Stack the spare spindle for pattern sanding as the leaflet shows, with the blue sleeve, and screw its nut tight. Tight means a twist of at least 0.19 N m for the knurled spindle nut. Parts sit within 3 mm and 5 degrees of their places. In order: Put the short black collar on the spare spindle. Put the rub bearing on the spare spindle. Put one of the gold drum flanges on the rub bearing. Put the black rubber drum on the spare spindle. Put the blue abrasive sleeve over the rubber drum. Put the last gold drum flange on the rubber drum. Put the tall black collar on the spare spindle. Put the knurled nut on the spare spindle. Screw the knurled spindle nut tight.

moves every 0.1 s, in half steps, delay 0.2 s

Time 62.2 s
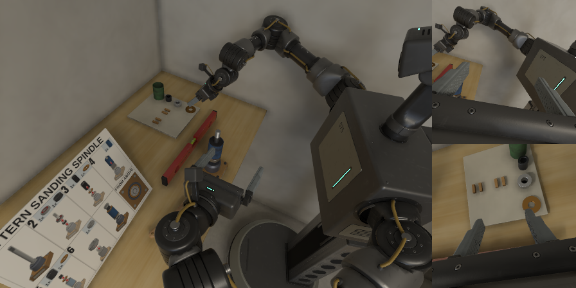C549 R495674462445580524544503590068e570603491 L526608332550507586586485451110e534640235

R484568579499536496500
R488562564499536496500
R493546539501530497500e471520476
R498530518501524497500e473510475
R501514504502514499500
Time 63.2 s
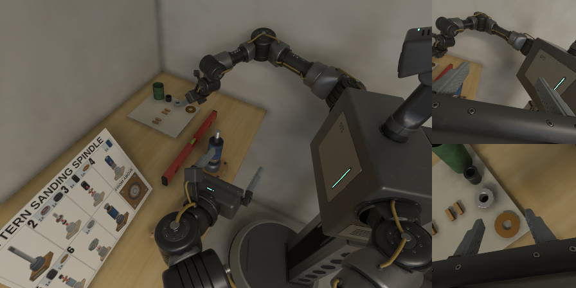C549 R491693482463582544576500565068e562613485 L526608332550507586586485451110e534640235

R499510498
R497522499
R498538501
R498546501
R500544500
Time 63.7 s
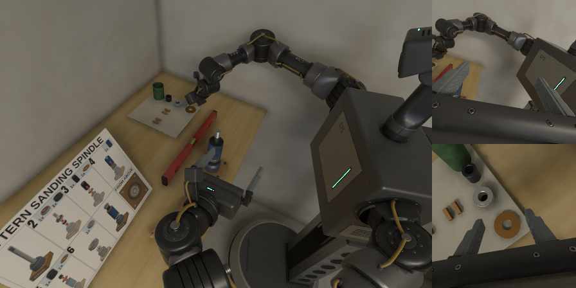C549 R490696482463582544576500565068e561615484 L526608332550507586586485451110e534640235

R500528500
R500512500
hold
hold
R500502500499500498469
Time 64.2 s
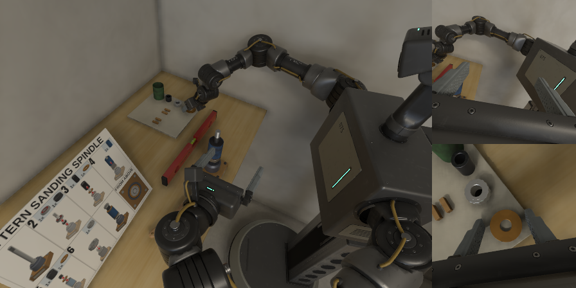C549 R490704482463582544576500565068e560619484 L526608332550507586586485451110e534640235

hold
R502502499500500500500
hold
hold
R501500502
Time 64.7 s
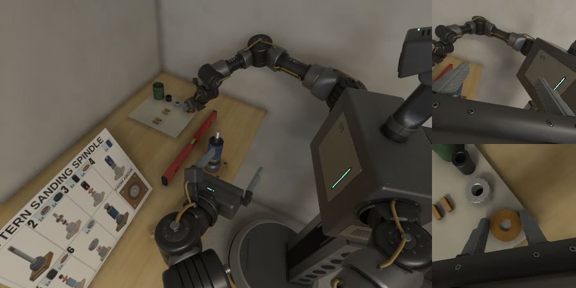C549 R490704482463582543576500565051e560619484 L525608332550507586586485451110e534640235

hold
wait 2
R500486500
R500470500500496500500
R500452490500484500500
R505440475500472500500
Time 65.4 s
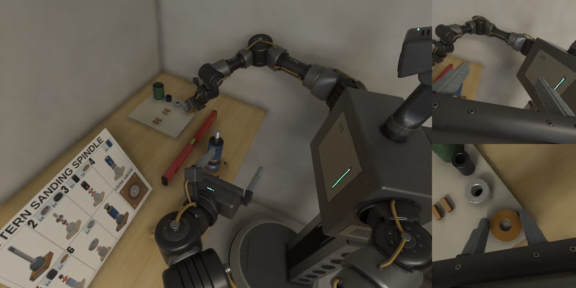C549 R490702482463582543576500565051e561619484 L525608332550507586586485451110e534640235

R510430452500464500500
R520426433500462500500e524450517
R524428415500460500500
R527434409499462498500
R525438405499462498500e507444495
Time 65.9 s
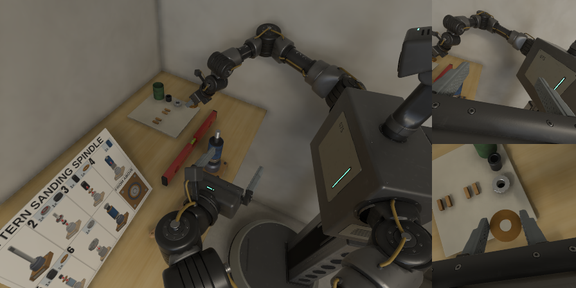C549 R493686471453582532556500583051e566610489 L526608332550507586586485451110e534640235

R527438404499460498500e503440491
R528438403500460500500e503446491
R529440405500460500500
R529440405500460500500
R529440405499458498500
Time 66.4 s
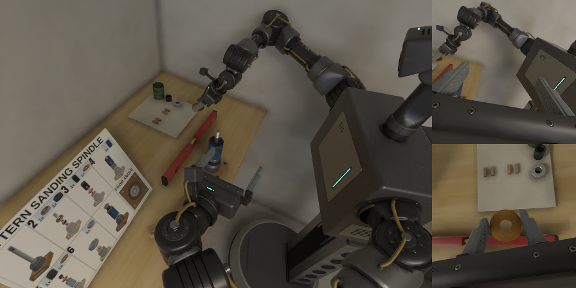C549 R500670448445582514525500597051e568597488 L526608332550507586586485451110e534640235

R529440405499458498500
R529438405499458498500
R531438404500460500500e495456475
R531440401500460500500e494452470
R533446400500460500500e491458470
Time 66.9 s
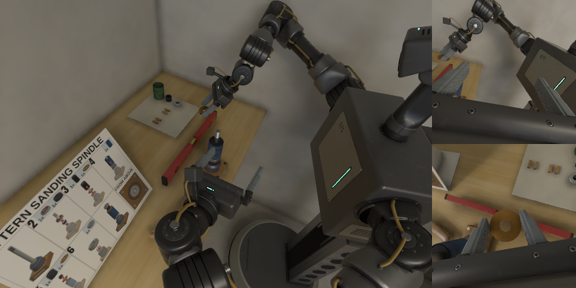C549 R507655424444583494489500599051e567588484 L526608332550507586586485451110e534640235

R534452397499458498500e487466467
R533468402499460498500e482476466
R531484411499464498500e479488469
R525498430498470501500e480498475
R516504453498480501500
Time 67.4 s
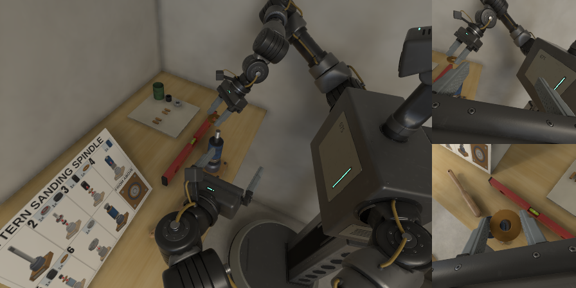C549 R515644399449583476456499590051e564578475 L526608332550507586586485451110e534640235

R507504478
hold
hold
hold
hold
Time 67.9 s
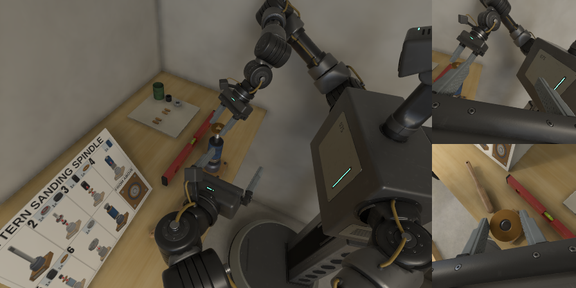C549 R518645391452582469446500584051e561578471 L526608332550507586586485451110e534640235

R500506500500498500500
R500516500
R500520500
R500524500
R503534501
R503546501
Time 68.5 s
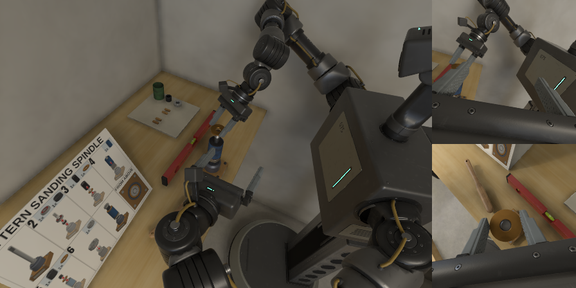C549 R518647391453582469445500584051e560580472 L526608332550507586586485451110e534640235

R500548500
R500544500
R500532500
R503520501
R502508499
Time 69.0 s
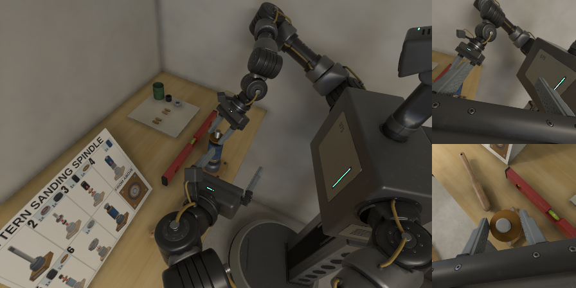C549 R518657391453582469445500584051e557587472 L525608332550507586586485451110e534640235

hold
R500500500
hold
hold
R500500500500500500516
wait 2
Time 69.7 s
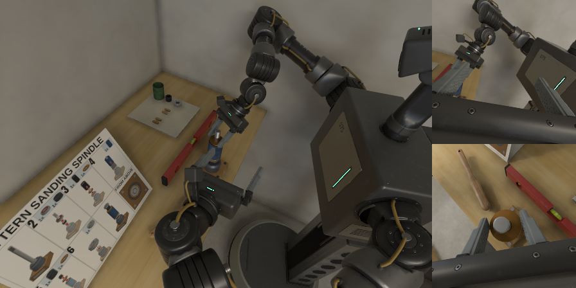C549 R518660391453582469445500584051e556589472 L526608332550507586586485451110e534640235

hold
hold
hold
R508494504
R518486512
R533470526
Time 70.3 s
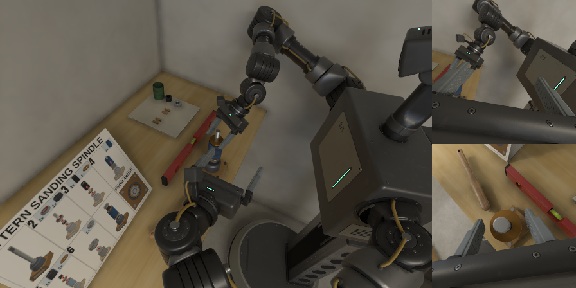C549 R518660391453582469445500584067e556589472 L526608332550507586586485451110e534640235

R547452543
R533448559500508500500e563458546
R495462571501524502500
R455478579501536502500
R430488582499540503500
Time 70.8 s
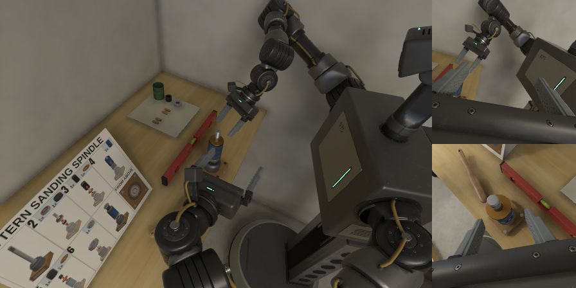C549 R525651401451582471448500586067e565583479 L526608332550507586586485451110e534640235

R420490584499540503500
R421492586501540504500
R425494585501540504500
R428500586501540504500e499506503
R428508586501538504500e498510504
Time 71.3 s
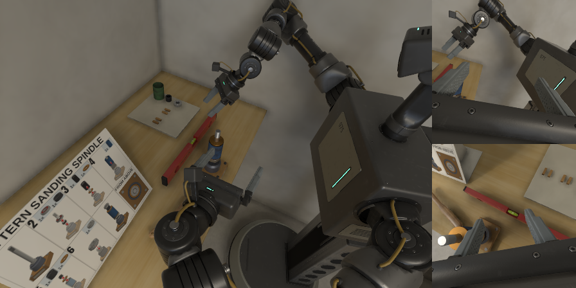C549 R508648422442581489480499598067e570584485 L525608332550507586586485451110e534640235

R430520589501532504500e497520507
R436534590499526503496
R440544592501520502500
R445554589501518502493
R446558588501518504500
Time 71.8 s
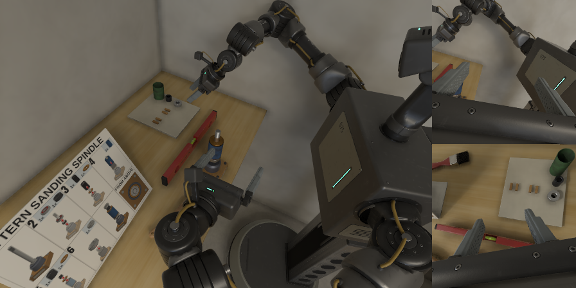C549 R491653444440580505508499600063e570588487 L525608332550507586586485451110e534640235

R448560587501516504500
R448562587501516502500
R451562587501516502495
R449564588499516503500
R448562587501516504500e483540492
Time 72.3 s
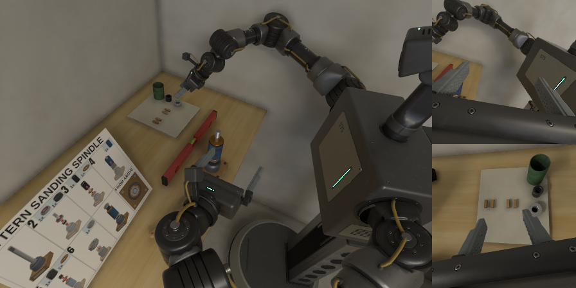C549 R478667466440579514523499597055e570600490 L526608332550507586586485451110e534640235

R450562586501514504500e477536487
R450562583501514502496
R454564578501514502500
R461560563501514502500
R475548541501512504500
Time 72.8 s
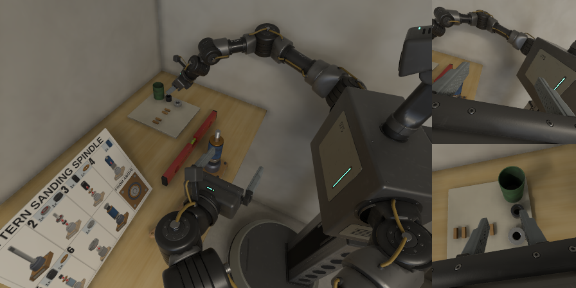C549 R465683488442578522535500593051e564610487 L526608332550507586586485451110e534639235

R486530519501508504500
hold
R499502498
R501500497500500500500
hold
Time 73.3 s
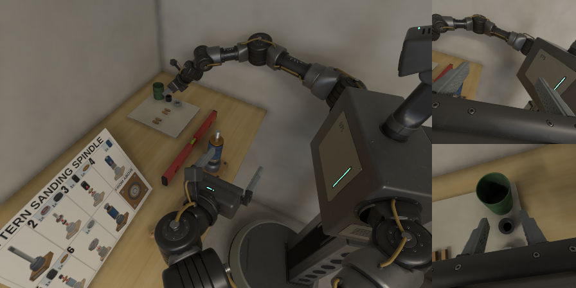C549 R461692496442577527542500591051e560618483 L526608332550507586586485451110e534639235

R500502500
R500510500
R502522499
R501538497
R500546500
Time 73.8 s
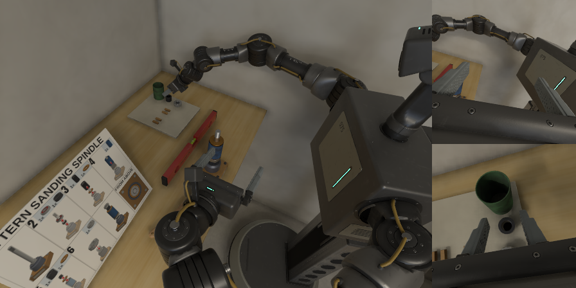C549 R461693496442577527542500591051e559618483 L526608332550507586586485451110e534639235

R500542500
R500528500
hold
hold
R500500500
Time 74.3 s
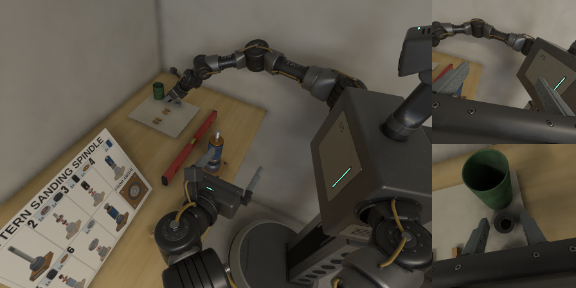C549 R461702496442577527542500591051e558624481 L525608332550507586586485451110e534639235

R500500500500500500465
hold
hold
hold
hold
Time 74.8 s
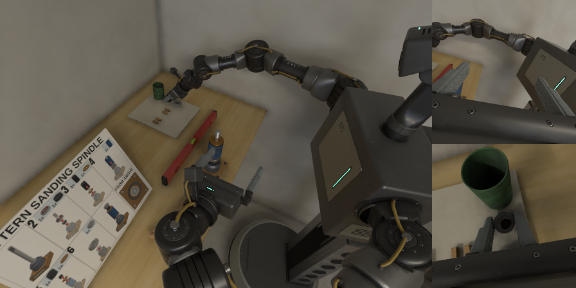C549 R461702496442577527542500591031e558624481 L525608332550507586586485451110e534639235

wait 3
R500486500
R501468497
R494444480
R488430457
R480432429
R477444409
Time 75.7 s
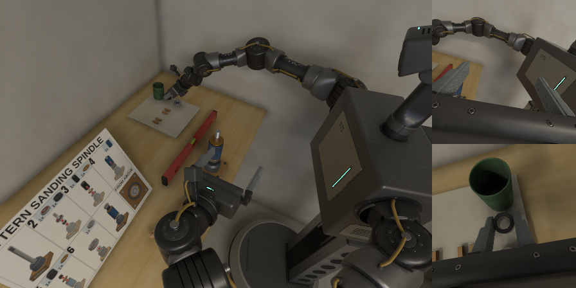C549 R460697495442577527542500591031e559621482 L525608332550507586586485451110e534640235

R485452396502496499500
R501454395502490499500e487462477
R522450398500482500500
R538448404499474498500
R551446412499472498500
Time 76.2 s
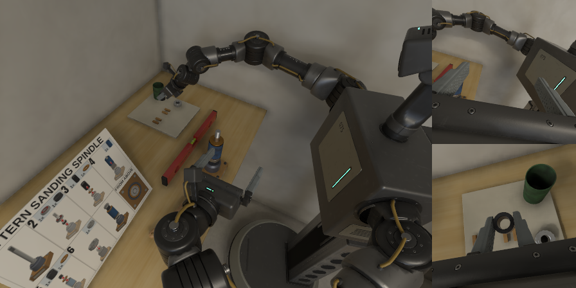C549 R457683472442577526539499592031e553612475 L525609332550507586586485451110e534640235

R558446414499472498500
R564446417498472501500
R567448418500470500500
R569448421499470498500e526458516
R568446419499470498500
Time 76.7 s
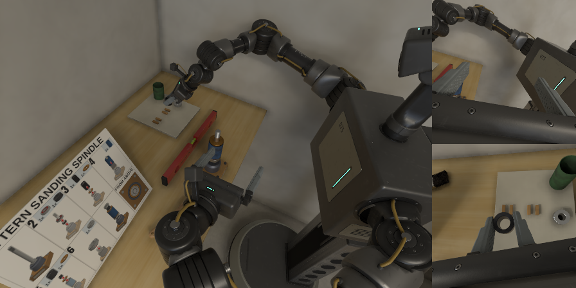C549 R469669449437577511518500598031e559603480 L525608332550507586586485451110e534640235

R569446421499468498500
R570448418499468498500
R570448418499468498500
R570446418499468498500
R573446419499468498500
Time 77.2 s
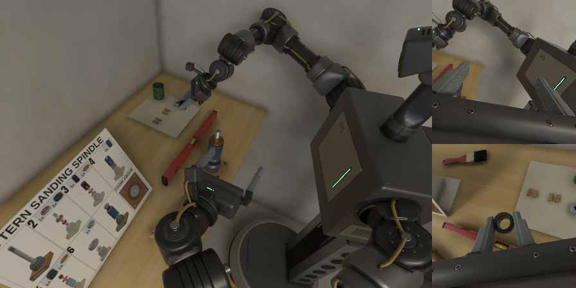C549 R486656429436577494491500600031e564593483 L526608332550507586586485451110e534640235

R572448417499468498500
R573458416500470500500e503458483
R573470416500468500500e500462478
R571486420499470498500
R566502426499472498500
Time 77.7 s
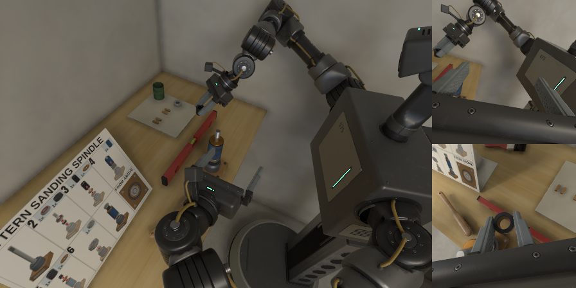C549 R504643408440577478465500594031e566584480 L526608332550507586586485451110e534640235

R551510443499478498500
R534510462499484498500
R518506480
hold
R502500499
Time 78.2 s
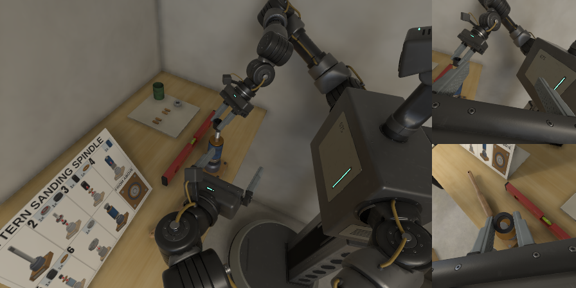C549 R518643392446577466446500584031e563580476 L526608332550507586586485451110e534640235

hold
hold
R500508500
R500516500
R500520500
R500522500
